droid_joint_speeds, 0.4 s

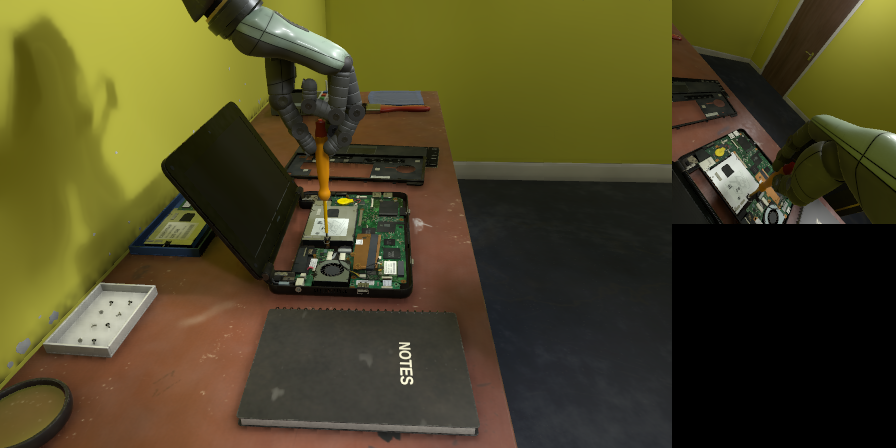R joints -77 44 29 -19 -110 150, 272 481 162, 0 -7 -100, 29 -95 7, 4, tips 20 44 148, 31 66 149, 8 69 149, -14 52 67. Torso joints 818. Camera -289 379 359, 86 13 -49, 13 -99 -4

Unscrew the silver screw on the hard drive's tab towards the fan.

[-0.16, -0.48, 0.88, -0.48, -0.02, -0.95, 1.00, 0.000, 0.000, 0.000, 0.000, 0.000, 0.000, 0.000, 0.000, 0.000, 0.000, 0.000, 0.000, 0.000]
